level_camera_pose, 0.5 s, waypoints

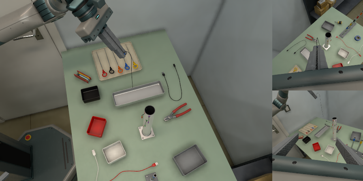R -287 580 10, 39 41 82, 79 31 -53, 128. L -51 547 444, 54 82 -21, -37 0 -93, 2. Camera 1063, 0 88 48, 100 0 0
R428645253539541582579531447128 L487637361554582479463500407002

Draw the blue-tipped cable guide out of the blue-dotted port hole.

L483652365556582488478500403000
